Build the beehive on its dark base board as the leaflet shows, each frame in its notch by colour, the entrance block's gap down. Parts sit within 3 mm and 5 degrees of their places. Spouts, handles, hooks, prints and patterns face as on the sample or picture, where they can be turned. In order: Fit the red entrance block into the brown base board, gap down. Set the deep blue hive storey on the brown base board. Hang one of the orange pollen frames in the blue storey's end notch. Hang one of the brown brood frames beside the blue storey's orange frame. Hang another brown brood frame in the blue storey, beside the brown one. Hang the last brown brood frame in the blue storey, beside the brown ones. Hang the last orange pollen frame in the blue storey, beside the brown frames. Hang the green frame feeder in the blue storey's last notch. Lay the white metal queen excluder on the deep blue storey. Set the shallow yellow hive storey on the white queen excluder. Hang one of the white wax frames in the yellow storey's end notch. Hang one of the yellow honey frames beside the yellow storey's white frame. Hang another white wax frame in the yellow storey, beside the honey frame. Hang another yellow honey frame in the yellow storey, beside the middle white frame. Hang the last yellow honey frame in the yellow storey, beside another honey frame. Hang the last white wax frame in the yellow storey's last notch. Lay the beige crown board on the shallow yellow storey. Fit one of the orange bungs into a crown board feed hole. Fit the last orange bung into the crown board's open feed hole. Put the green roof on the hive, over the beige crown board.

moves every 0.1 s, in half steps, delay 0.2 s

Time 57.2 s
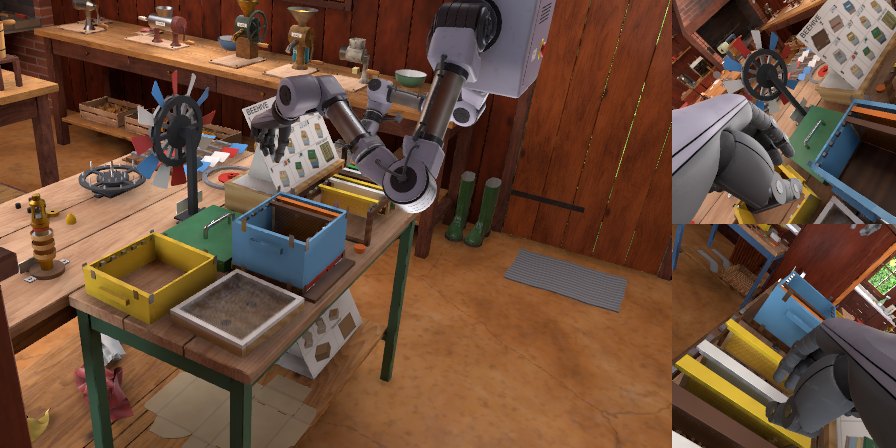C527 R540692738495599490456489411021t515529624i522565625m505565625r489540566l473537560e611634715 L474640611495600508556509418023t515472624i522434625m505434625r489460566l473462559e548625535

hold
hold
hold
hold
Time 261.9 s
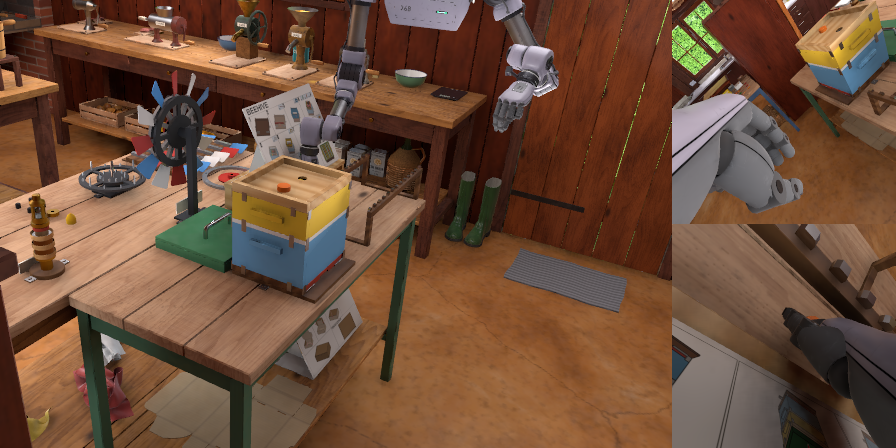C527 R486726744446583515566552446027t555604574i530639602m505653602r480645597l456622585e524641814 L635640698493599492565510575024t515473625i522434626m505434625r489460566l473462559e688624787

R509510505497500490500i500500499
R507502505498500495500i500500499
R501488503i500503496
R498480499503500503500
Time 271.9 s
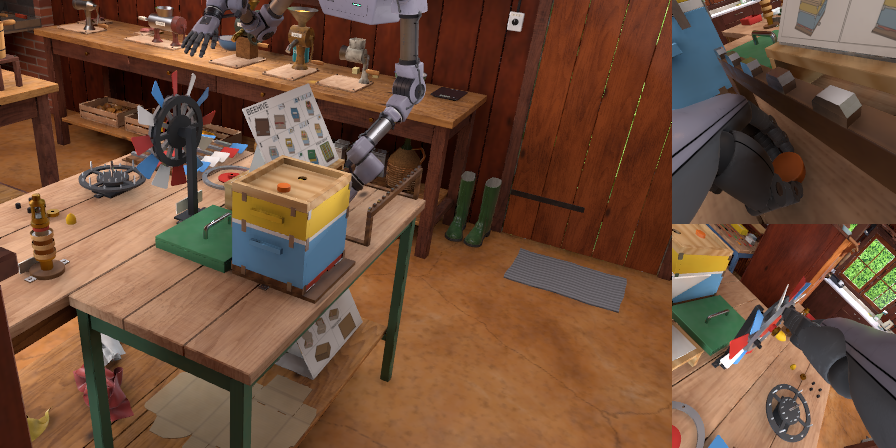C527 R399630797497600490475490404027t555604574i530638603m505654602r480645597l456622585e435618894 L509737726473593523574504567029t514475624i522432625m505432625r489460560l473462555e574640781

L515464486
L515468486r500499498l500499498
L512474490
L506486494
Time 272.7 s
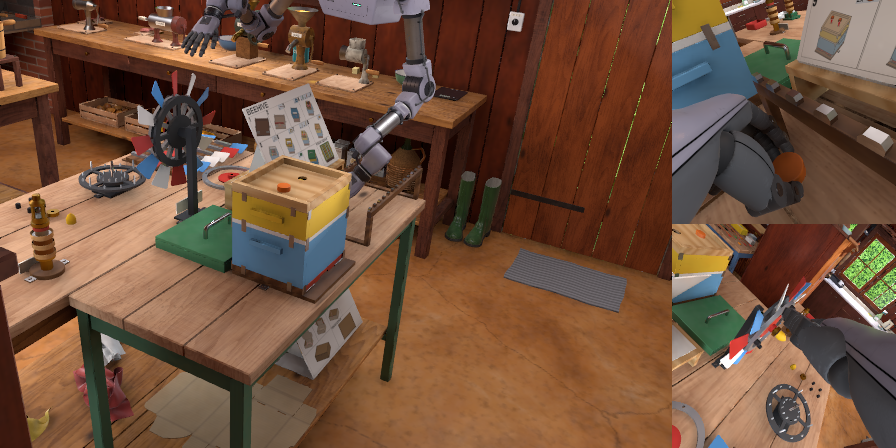C527 R399630797497600490475490404028t555604574i530640601m505654602r480645597l456622585e435617894 L514727722473594523574504567029t515475624i522432625m505432625r488457556l472460551e582638783

L500446500
L500424500
L500406500
L500398500
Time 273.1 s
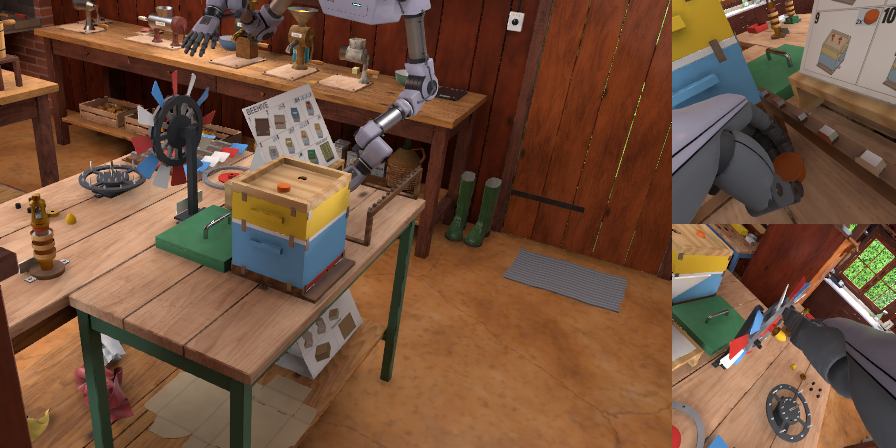C527 R399630797497600490475490404028t555604574i530640601m505654602r480645597l456622585e435617894 L514719722473594523574504567029t515475624i522432625m505432625r488457555l472460551e585637785

L500394500
L497394497
L495398490502498501500
L492402474500494500500
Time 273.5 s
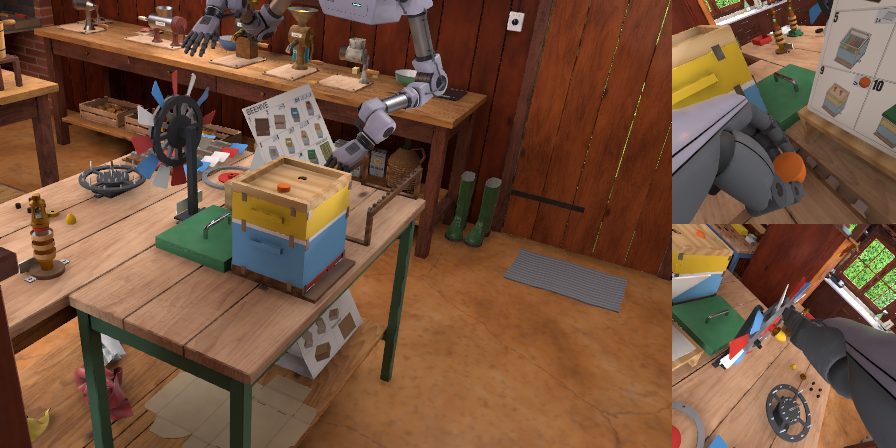C527 R399630797497600490475490404028t555604574i530640601m505654602r480645597l456622585e435617894 L514696722474594523574504567029t515475624i522432625m505432625r488457555l472460551e593634789

L487408459500492500500
L479424439502488501500
L473438422500482500500
L470456413500480500500
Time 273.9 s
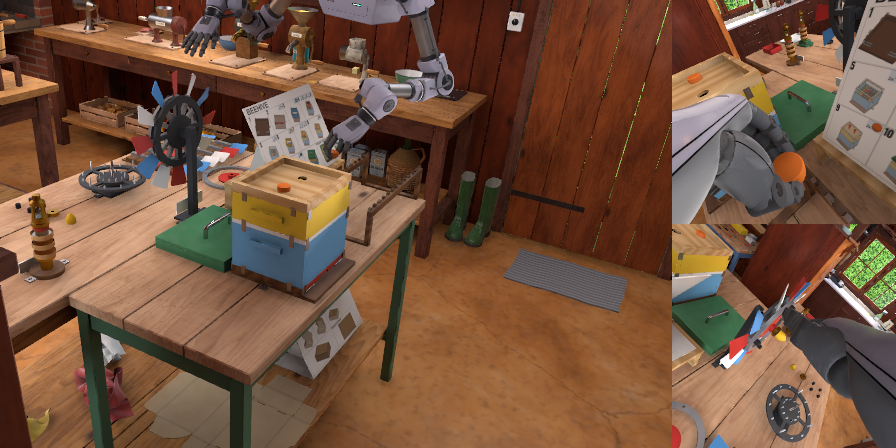C527 R399630797497600490475490404028t555604574i530640601m505654602r480645597l456622585e435617894 L512676715472594522570504571028t515475624i522432625m505432625r488457555l472460551e597633784

L469468408500480500500
L469474402500478500500
L469476404500478500500
L469478404498478499500
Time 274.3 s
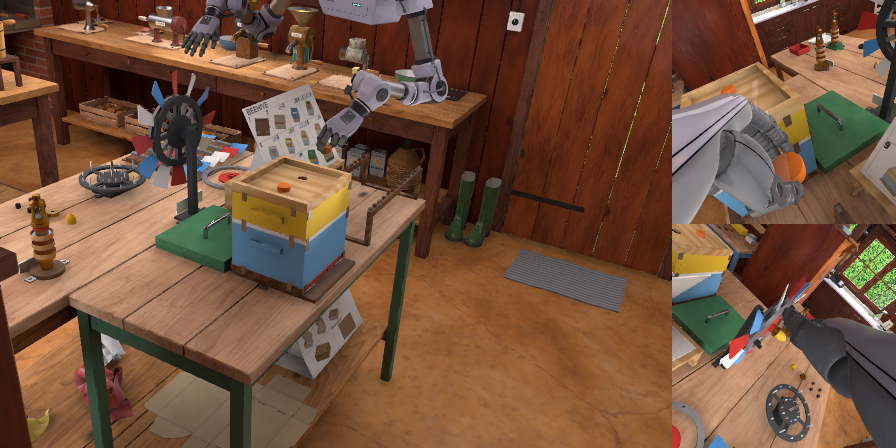C527 R399630797497599490475490404028t555604574i530640601m505654602r480645597l456622585e435618894 L505666696469593518559504581028t515475624i522432625m505432625r488457555l472460551e590635768

L468478406498478499500
L466478405498478499500
L468480406498478499500
L470494411498480499500
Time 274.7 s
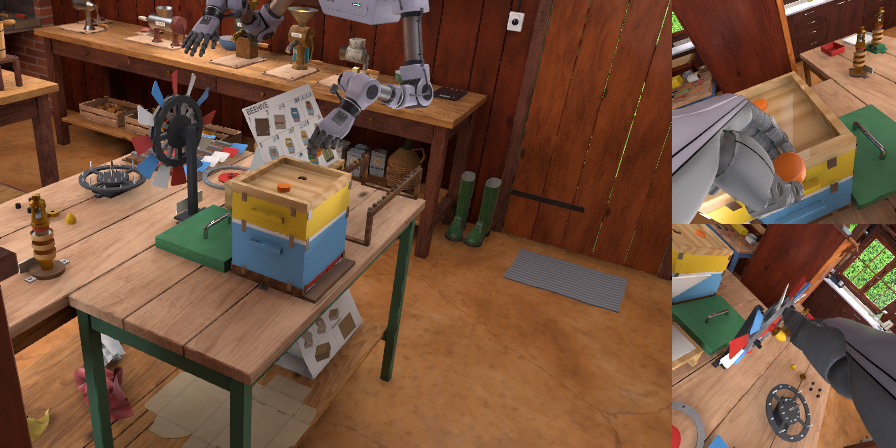C527 R399630797497599490475490404028t555604574i530640601m505654602r480645597l456622585e435618894 L498661674467593513545504589028t515475624i522432625m505432625r488457555l472460551e576636754

L473512422498482499500
L482530451498488499500
Ri500499500 L492540480
Ri500503496 L501530498
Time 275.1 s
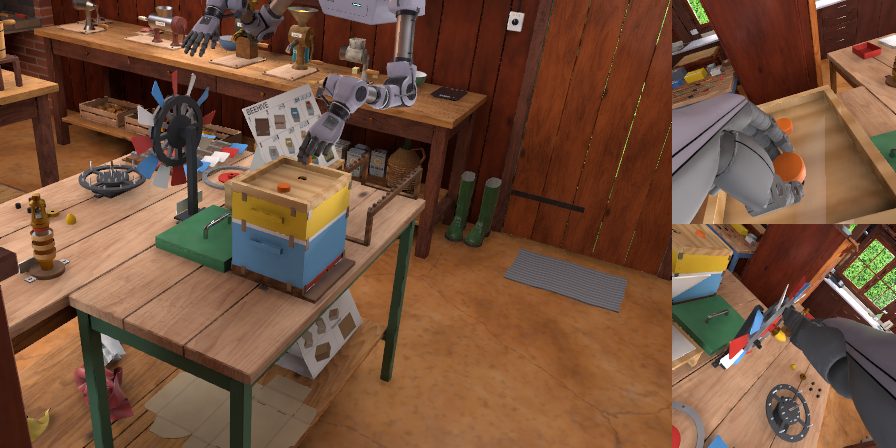C527 R399630797497599490475490404028t555604574i530640601m505654602r480645597l456622585e435618894 L492661655465594508532504595028t515475624i522432625m505432625r488457555l472460551e561633743

hold
L500502500
hold
L499502502
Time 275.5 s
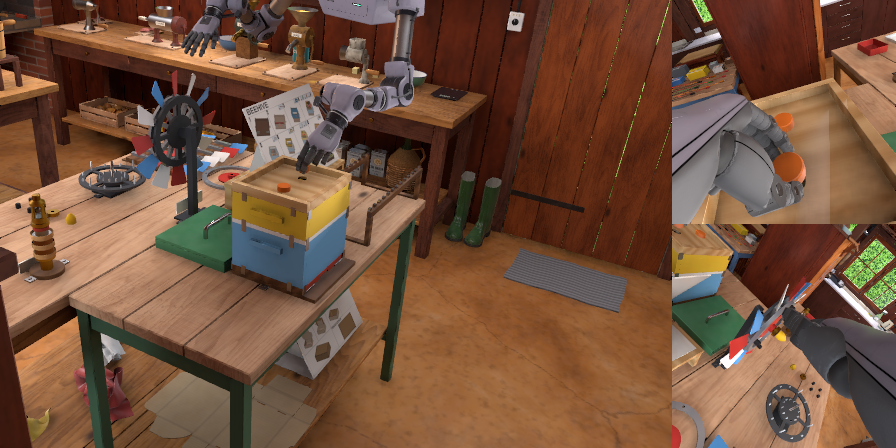C527 R399630797497600490475490404028t555604574i530640601m505654602r480645597l456622585e435618894 L491666654466594507531504595028t515475624i522432625m505432625r488457555l472460551e559633743

L500510500
Ri500499500 L500518500
Ri500503496 L500518500
L500516500
L500516500
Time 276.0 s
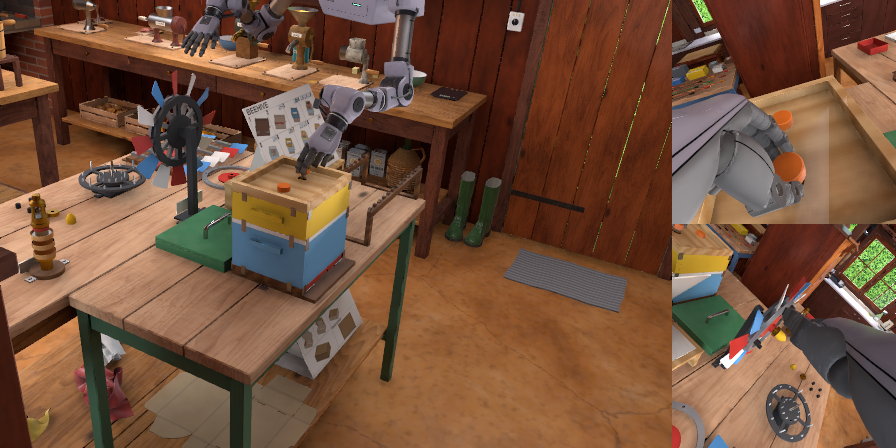C527 R399630797497600490475490404028t555604574i530640601m505654602r480645597l456622585e435618894 L491668654466594507531504595028t515475624i522432625m505432625r488457555l472460551e558633743

L500514500t502480494i499511497m500510496
Ri500499500 Lt501493499i500504499m500504499
Ri500503496 L500502500t500499500i500499500m500499500
Lt500500499
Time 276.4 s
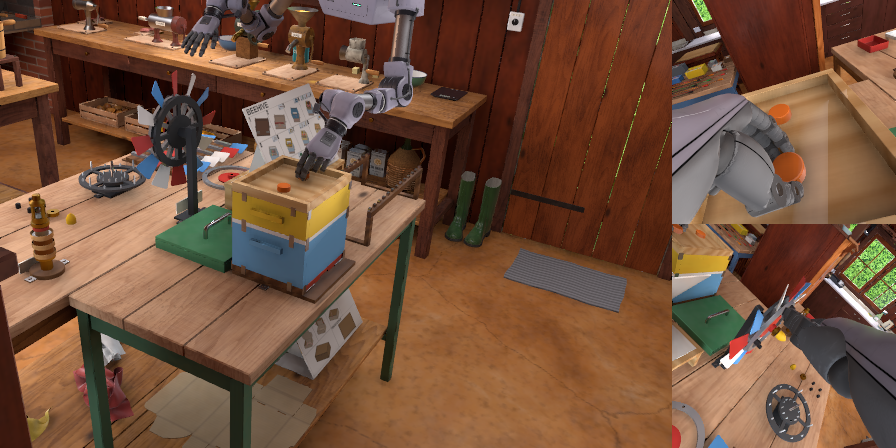C527 R399630797497600490475490404028t555604574i530640601m505654602r480645597l456622585e435618894 L491671654466594507531504595029t515475624i522432625m505432625r488457555l472460551e558634744

Lt500500499i500499500m500498500
Li500499500
Lt500502500i500497500m500496501
Ri500499500 Lt500504501i500495500m500494501r500501503l500501502
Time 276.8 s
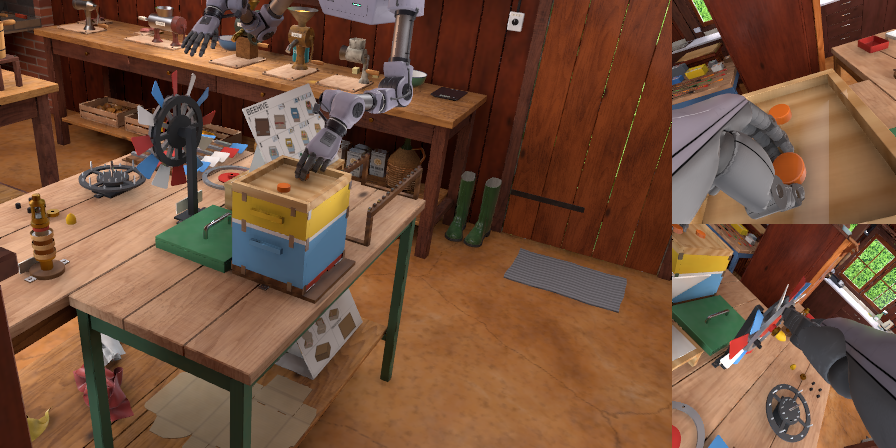C527 R399630797497600490475490404028t555604574i530640601m505654602r480645597l456622585e435618894 L491671654466594507531504595033t515478624i523430626m505431625r488457555l472460551e558634744

Ri500503496 L499500502i500497500m500493501r500501505l500501504
L500492500t500501500m500493501r500501505l500501504
L500484500r500501506l500501505
L499476497m500499500r500501505l500501504
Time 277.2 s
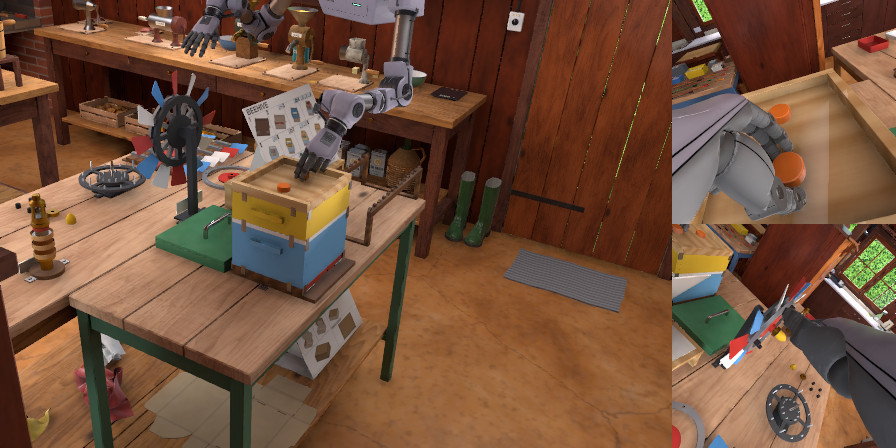C527 R399630797497600490475490404028t555604574i530639602m505654602r480645597l456622585e435618894 L491671654466594507531504595041t514482625i523426626m505426625r488458559l473461554e558634744

Ri500499500 L500476500t500497500i500502500m500502500r500501505l500501504
Ri500503496 L500482500499500496500t500495500i499506500m500506500
L499494502498500489500
L497498501495500483500t500496500i499506500m500506500
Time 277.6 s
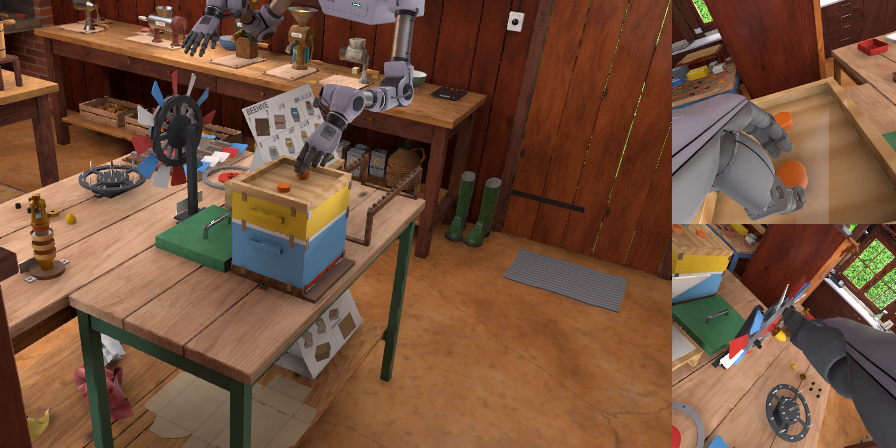C527 R399630797497600490475490404028t555604574i530639602m505654602r480645597l456622585e435618894 L491666654466594507531504595039t515479624i523427626m505425626r489460566l473462559e558633743

L497500501495498479500t500496500i499506499m500506499
Ri500499500 L497500501495498479500i499506500m500506500
Ri500502497 L495500502495500479500t500496500i500505500m500506500
Ri500503496 L497502501495500479500t500496500i500504500m500505500
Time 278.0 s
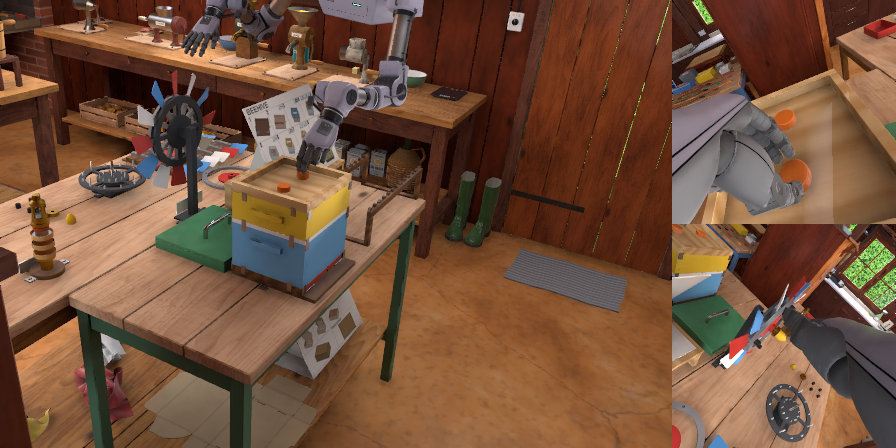C527 R399630797497600490475490404028t555604574i530641600m505654602r480645597l456622585e435618894 L491666654479598503531503595025t515474624i522435625m505433625r489460566l473462560e553633744

L497500501495500479500t500496500i499506500m500506500
L497500501496500482500t500496500m500505500
L497500501497500486500t500496500i499505500m500505500
Lt500496500i499506500m500506500
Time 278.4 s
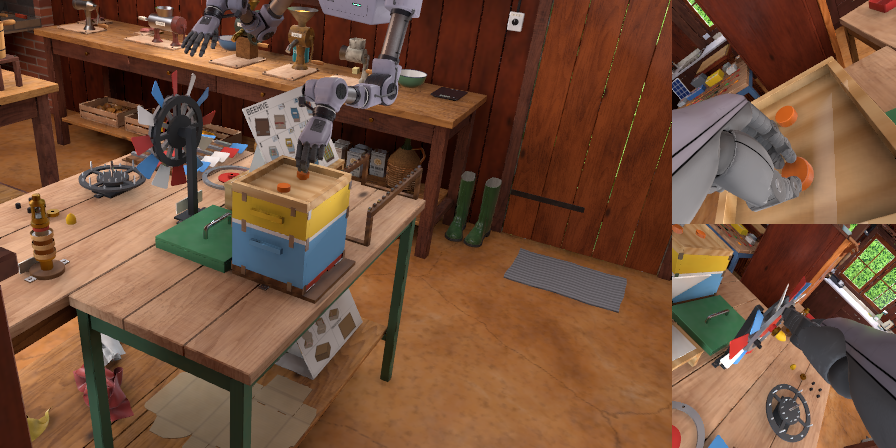C527 R399630797497600490475490404028t555604574i530640601m505654602r480645597l456622585e435618894 L491666655494600500531502595014t515469624i521442626m505440626r489460566l473462560e546633745

L500500500499500497500t500495500i499506500m500506500
Lt500495500m500506499
Lt500495500
Lt500495500m500502500
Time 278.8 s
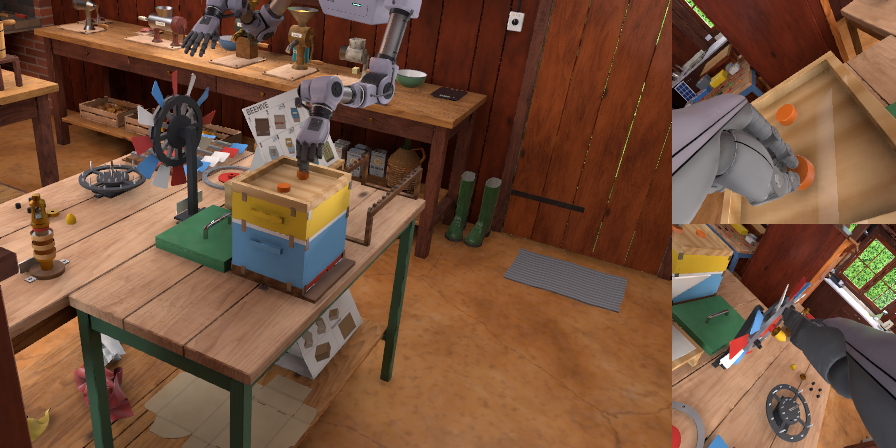C527 R399630797497600490475490404028t555604574i530640601m505654602r480645597l456622585e435618894 L491666655499600498531502595002t515464624i521448626m505447626r489460566l473462560e543633746

Lt500495500
L502500501t501496499i500502499m500502500r500500499
L503502499t501491497i500505498m500505498r500500498l500500498
Lt501497499i500502499m500502499r500500497l500500497
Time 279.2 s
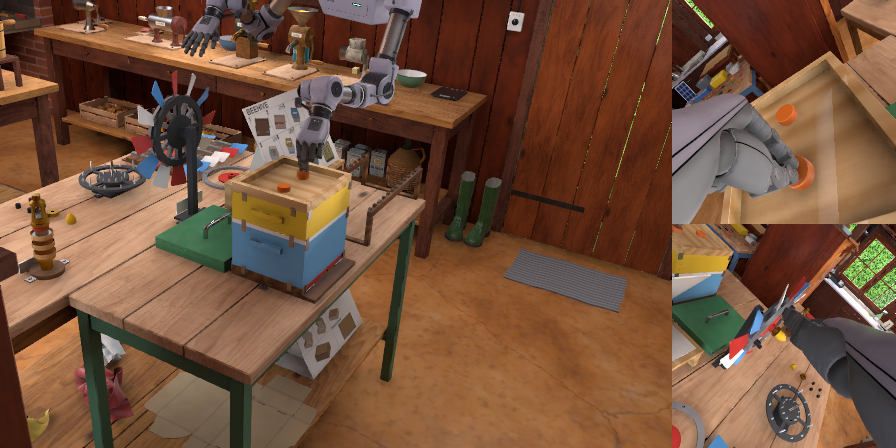C527 R399630797497600490475490404028t555604574i530640601m505654602r480645597l456622585e435618894 L491666655499600498531502595000t515460625i521449626m505449626r489460566l473462560e543633746

Lt501497499i500502499r500500497
Li500503499r500500497l500499498
Lt500496499
Ll500499499
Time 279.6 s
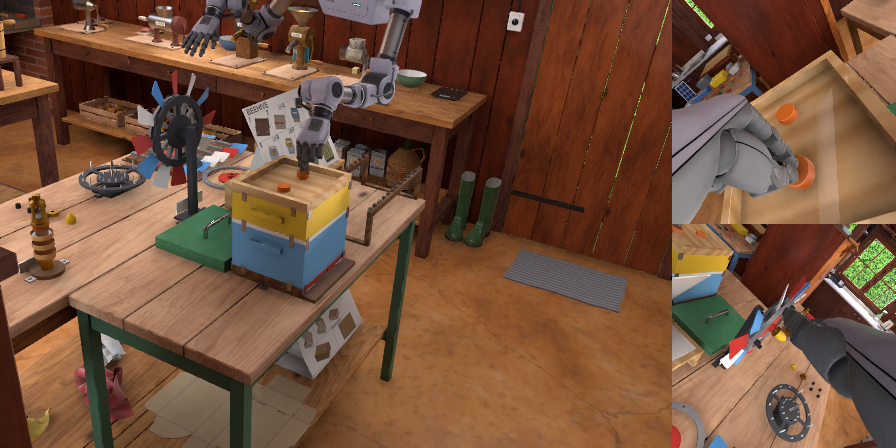C527 R399630797497600490475490404028t555604574i530640601m505654602r480645597l456622585e435618894 L492667654499600498531502595000t515459624i521449626m505451625r489460563l473462557e543633746

L502504501l500500499
L503510503
L503516503t501497499
L502520505t501493497i500504498m500503498
L502518505t502485494i499508496m500506496
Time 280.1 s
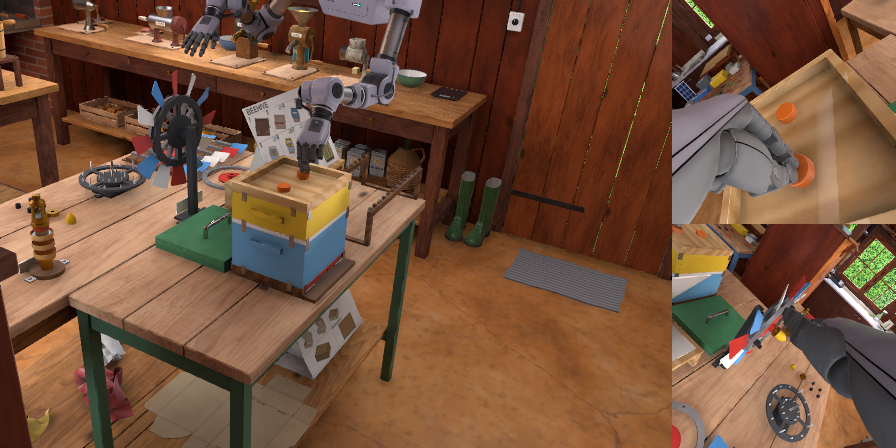C527 R399630797497600490475490404028t555604574i530640601m505654602r480645597l456622585e435618894 L492667655499600498531502595000t515459625i521449626m505450625r489460562l473462555e544633746

Lt503475489i499514494m500511494r500499498l500499499
Lr500500497l500499498
Lr500499497
Lr500499497l500499498
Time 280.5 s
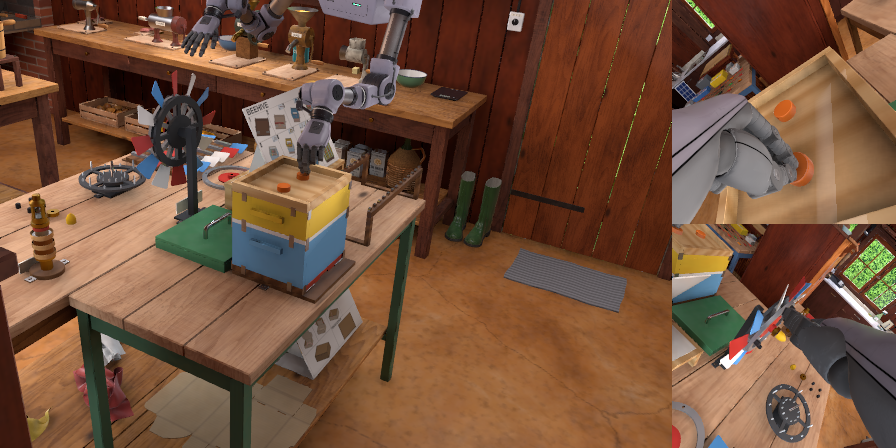C527 R399630797497599490475490404028t555604574i530640601m505654602r480645597l456622585e435618894 L492669655498600498531503595000t514457623i521449625m505452624r489459561l473461555e544633747

L502518505l500499498
L502524505r500499498l500499498
L502530505
L502536507r500499499
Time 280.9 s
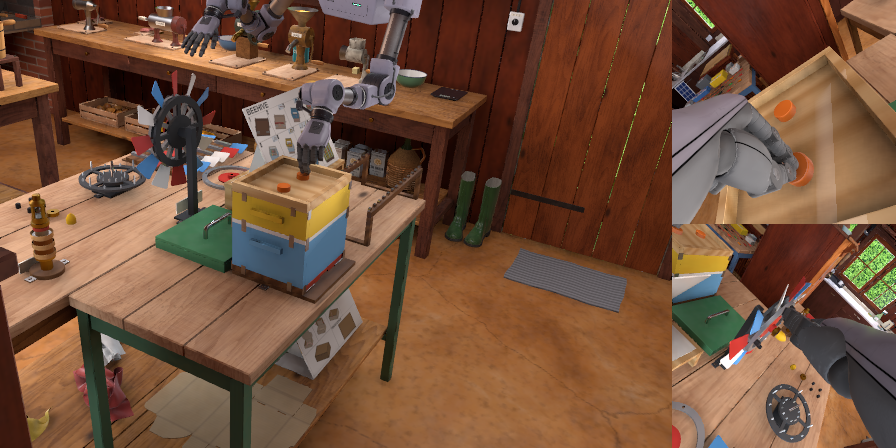C527 R399630797497599490475490404028t555604574i530640601m505654602r480645597l456622585e435618894 L492669655498600498531503595000t514457624i521450625m505453624r488458557l472460552e544633747

L504538508t504478489
L504540508t503482492i499510495m500506496
Lt504477489i499513494m500509494
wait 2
L506542513m500508495
Ri500499500 L507546515
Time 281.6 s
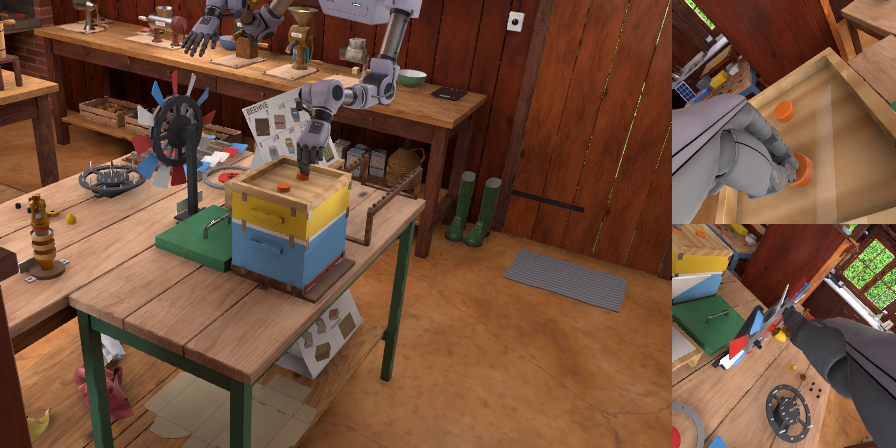C527 R399630797497599490475490404028t555604574i530640601m505654602r480645597l456622585e435618894 L492669655498600498531503595000t514458623i521450625m505453623r488457556l472460551e544633747

Ri500503496
L507548515
hold
hold
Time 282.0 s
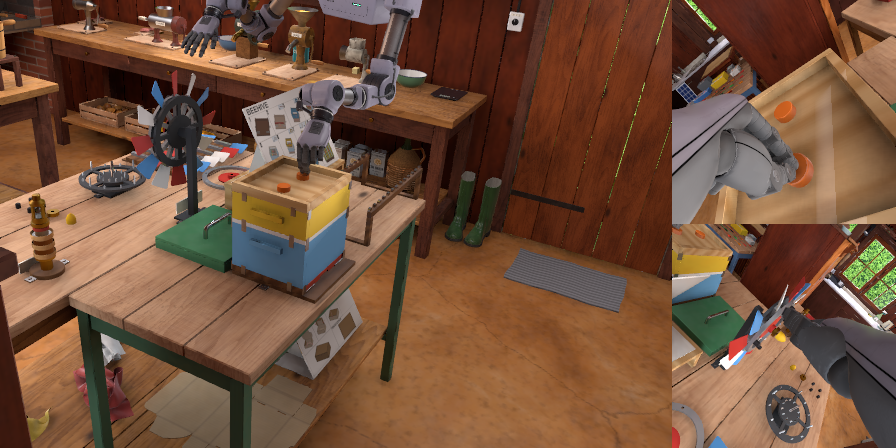C527 R399630796497599490475490404028t555604574i530639602m505654602r480645597l456622585e435618894 L492669655497600497531504595000t514457623i521450625m505453624r488457556l472460551e545633748

Rt503498502i500502498m500499501
Rt519481512i499493507m500493507r501491509l500498502
Rt521453530i498481516m500479516r505455523l504483513
Rt499425544i497472521m500468520r508411506l513441515
Rt456411539i497473516m500462515r507411465l516421485
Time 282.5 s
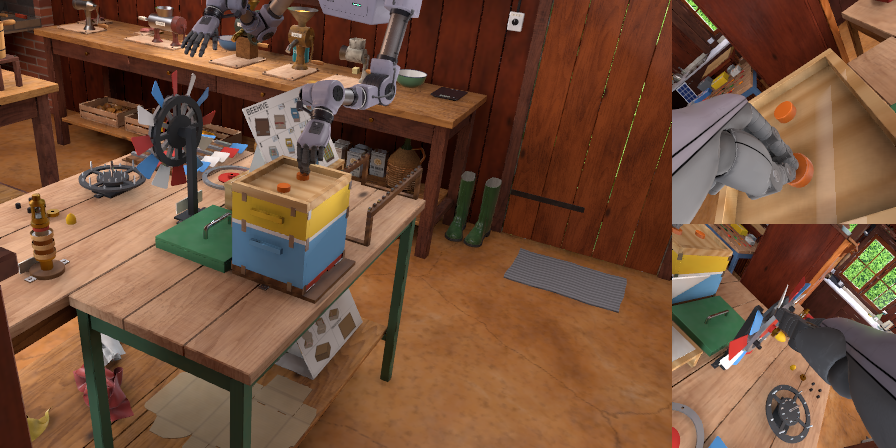C527 R399630796497599490475490404034t568594581i529637605m505649606r481638604l456621587e435618894 L492669655497600496531504595000t514457623i521450625m505453624r488457556l472460551e545634748

Rt446430520r504446450l512439462
Rt459460504
Rt482481497 Lt504479490i499511495
Rt489493498r500500494l500499494
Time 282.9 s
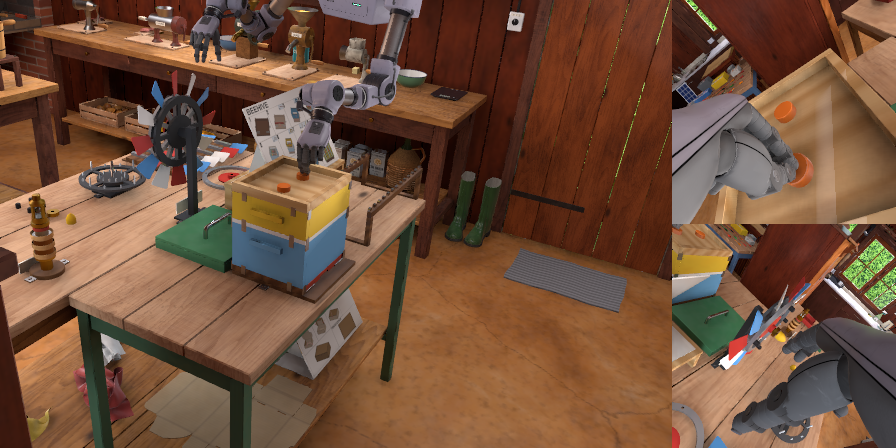C527 R399630796497599490475490404094t530499626i526607624m505608625r489541575l473538571e435618894 L492669655497600496531504595000t514457623i521450625m505453624r488457556l472460551e545634748

Rl500501496 Lm500508495
R502500507500496500500t496505501i499493501m500496500 L507534511
R506498508502488501500t499509501i499490501m500493500 L502512505503500499500
R509496512502480501500t500511501i499488501m500490500 L502488501500500500500t503481492i499509496m500506496r500500501
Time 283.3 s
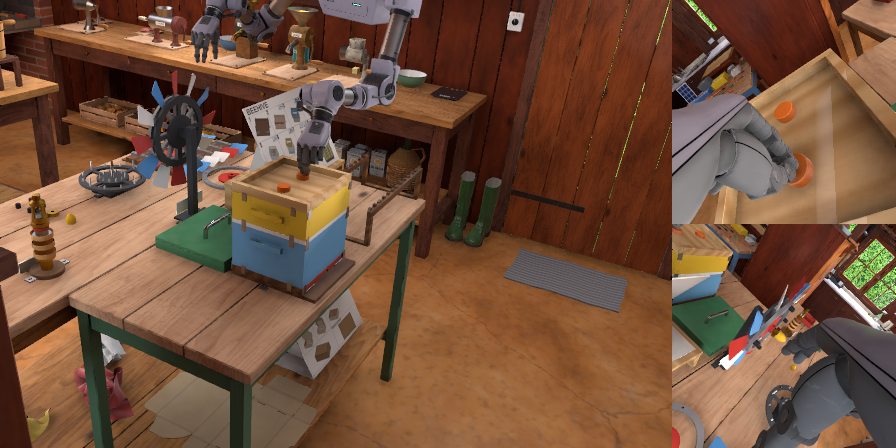C527 R399630796497599490476490404096t515488623i526606624m505607625r489540567l473537560e435618894 L492669655497600497531504595000t514457623i521450625m505453624r488457556l472460551e545634748

R510492512500472500500t500510500i499490500m500489500 L502466501t502495497i500499499m500496499r500502504l500502503
R509490512502468501500t500510500i499490500m500489500 L501448509497506501500t501510501i501486501m500485501r500501505l501503506
R510492512503464499500t500510500i499490500m500489500 L508442524499518502500t501516502i501486501m500484502r500503507l500501505
R513494511501464498500t500511500i499489500m500490500 L518452538500528500500i501488500m500487502r500502507l500501505
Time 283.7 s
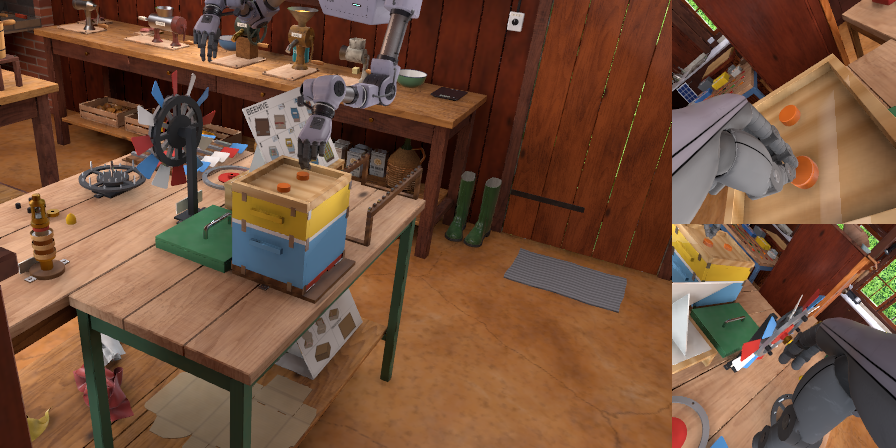C527 R401629799498600491492491401076t515502624i524590626m505594625r489540566l473538560e429608901 L492664655497600497532504595000t515456622i521447625m505449623r488458558l473461553e545633747

R510492512500466500500t500511500i499489500m500489500 L519466547497532501500t500509501r500501505
R512492513502464501500t500511500i499489500m500489500 L522476550497534501500
R512492513502464501500t500510500i500495500m500489500 L522480550499534502500m500499500l500500501
R511492510502466501500t500508500i500495500m500495500 L520478550499534502500
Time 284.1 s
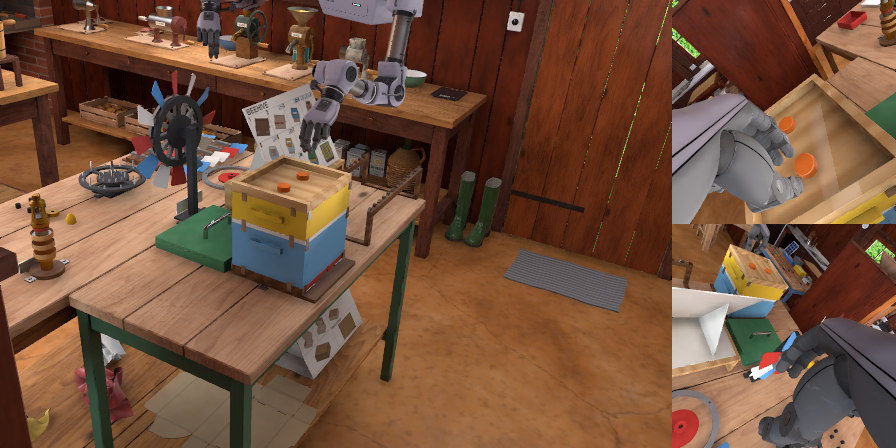C527 R403627802500600492519492402049t515515625i523577626m505580625r489540566l473538560e421592906 L496654664495600495550506586023t515472624i522434625m505434625r489460566l473463559e552635749

R510494512503466499500t500503500i500497500m500495500 L520478552500534500500
R513492511503466499500t500499500i500499500m500499500 L520478550499536502500
R513492511502466501500t500507498i500495499m500495499r500500499l500500499 L520478550499536502500
R512492513502464501500t500501500i500499500m500499500l500499500 L522478550499534502500
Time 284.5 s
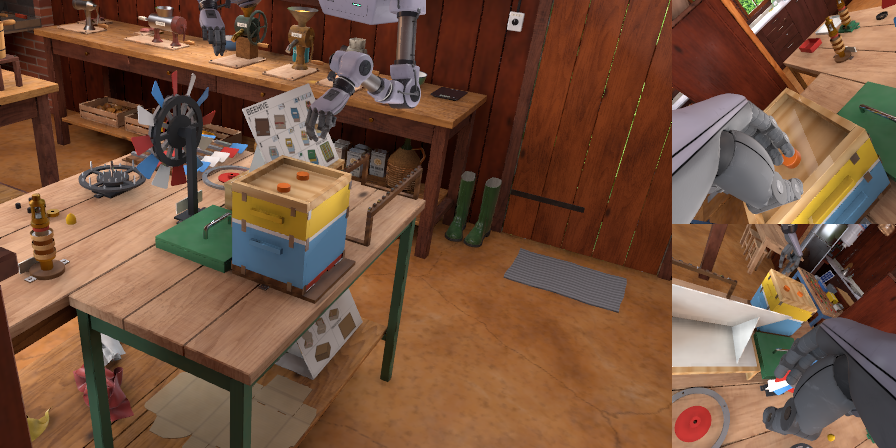C527 R406625804502600494545493411033t515523625i523570626m505572625r489540566l473538560e418590904 L500649675494600495571508570025t515473624i522433625m505434625r489460566l473462560e565636751

R510492512502464501500t500505499i500497499m500498499l500500499 L520478550499534502500
R510494512503466499500t500498501i500501501m500500501l500500501 L521478548499534502500
R510494512503466499500i500501500r500500501 L520480545499532502500
R510492512502466501500 L517482540501528503500
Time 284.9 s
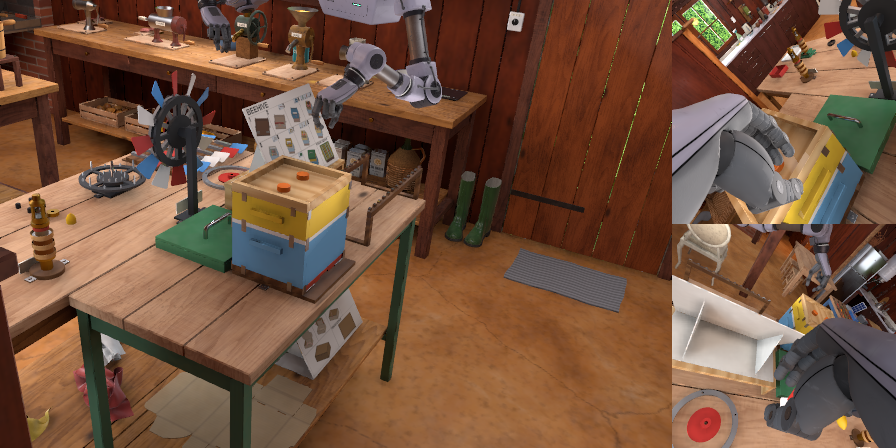C527 R409623807503600495567495426027t515526624i522568625m505569625r489540565l473537559e417594899 L505644686492600495586509550025t515473624i522433625m505434625r489460566l473462560e582633749

R513492511502468501500 L512486532502522501500
R510494508504472501500 L506492519502514501500
R506496506504478501500
R505498504503488499500
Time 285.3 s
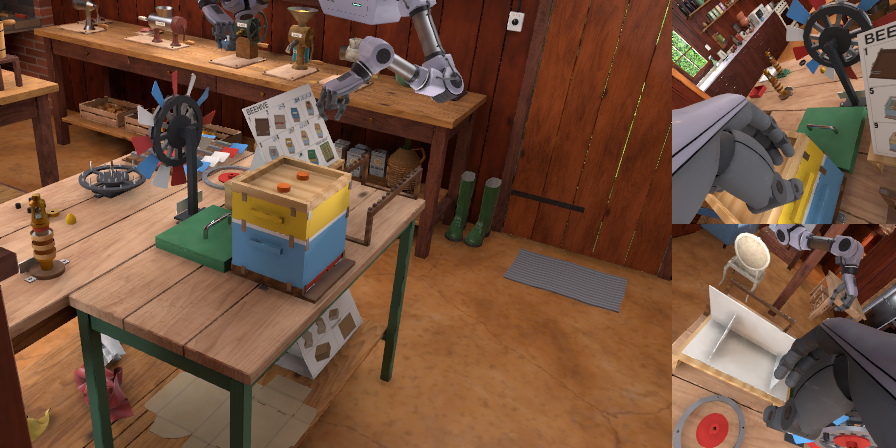C527 R411621809504600497583495445030t515524625i522569625m505569626r489540566l473538560e416599893 L508640694491599497594510532025t515473624i522433625m505434625r489460566l473462560e597625745

R501498503501496498500
R500500500500498500500
hold
hold
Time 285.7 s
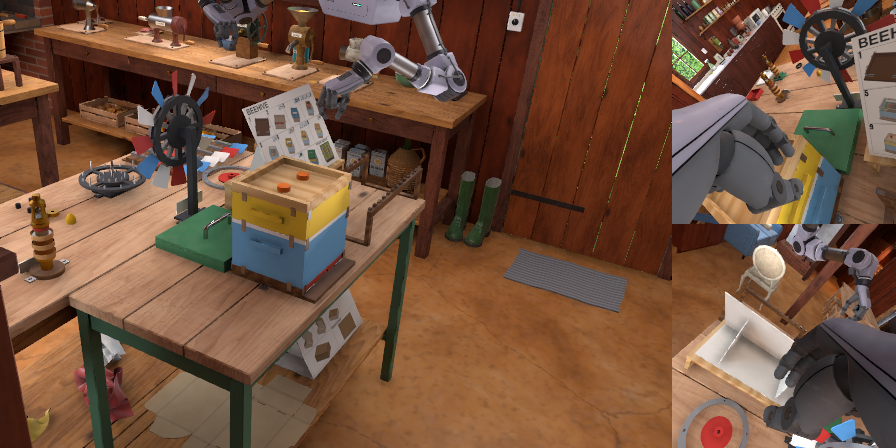C527 R412621810504600498588496452030t515524625i522569625m505569626r489540566l473538560e416603889 L508640694490599497594510531025t515473624i522433625m505434625r489460566l473462560e599624744

B501502500
B504506500
B509511500
R500500500 B515517501
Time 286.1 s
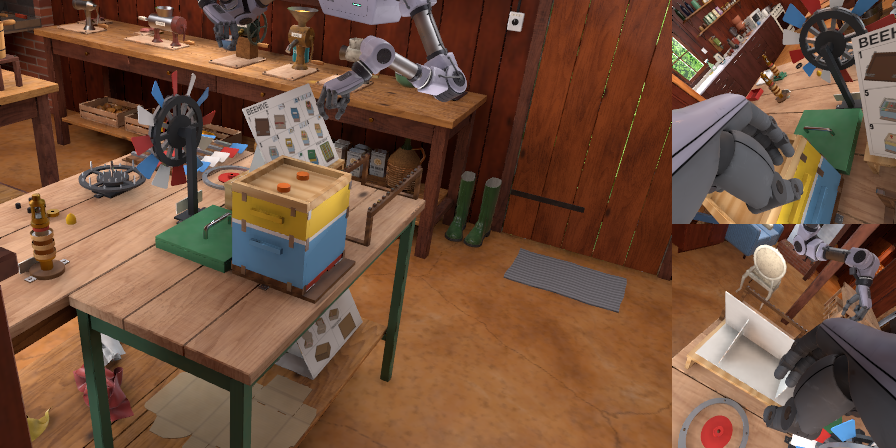C527 R412621810503600499588496452030t515524625i522569625m505569626r489540566l473538560e416603888 L508640694490599498594510531025t515473624i522433625m505434625r489460566l473462560e599624744

L500500500 B520523501
B525529500
B529534500
B532538501
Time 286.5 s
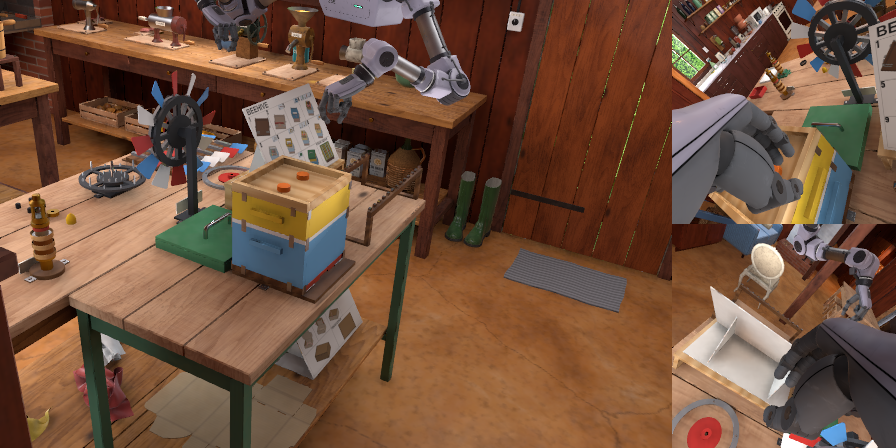C527 R413621799503600499588496452030t515524625i522569625m505569626r489540566l473538560e417603879 L510641683490599498594510531025t515473624i522433625m505434625r489460566l473462560e601624735

B536542501
B538545501
B541548500
B543550500
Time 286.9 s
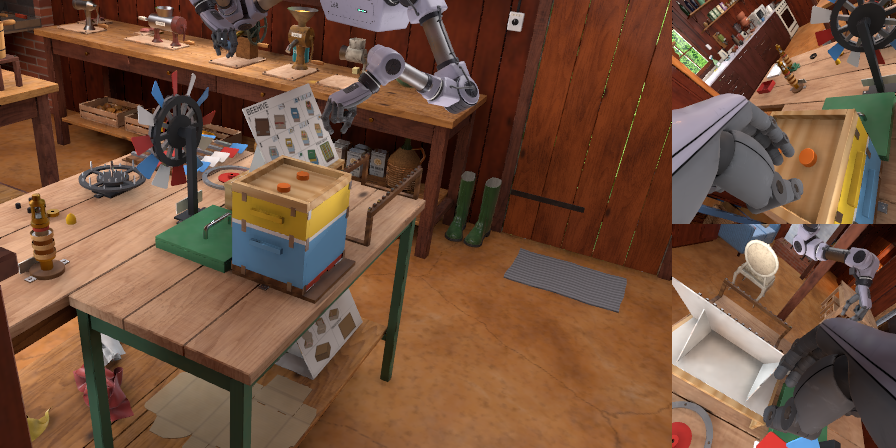C527 R416621776503600499588496453030t515524625i522569625m505569626r489540566l473538560e420603857 L512641660490599498594510532025t515473624i522433625m505434625r489460566l473462560e603624713

B545553501
B546553501
B546553501
B546553501
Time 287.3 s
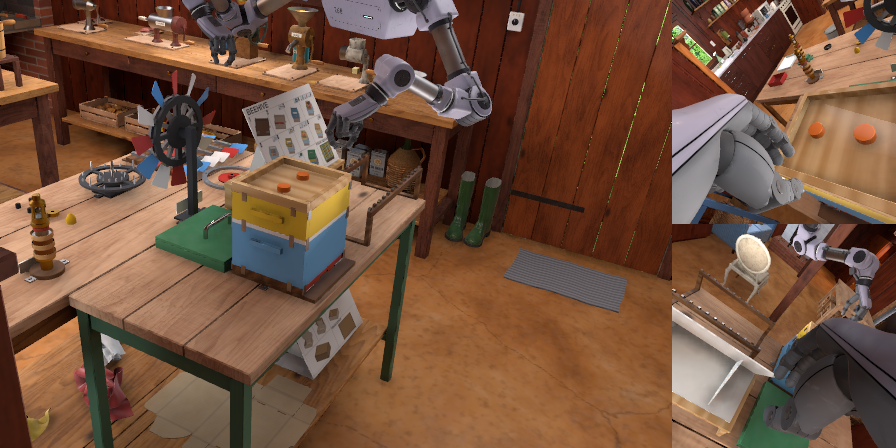C527 R420621746503600498588496453030t515524625i522569625m505569626r489540566l473538560e423603828 L516640631490599497594510532025t515473624i522433625m505434625r489460566l473462560e607624685

B545553501
B542550501
B541548501
B538544500
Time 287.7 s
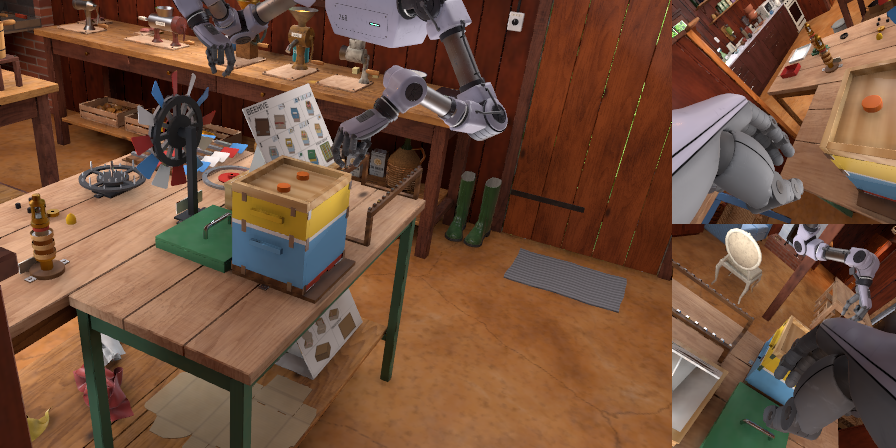C527 R423621715503600499588496453030t515524625i522569625m505569626r489540566l473538560e426603797 L520641600490599498594510532025t515473624i522433625m505434625r489460566l473462560e610624654

B536542500
B532538501
B527532501
B523527500
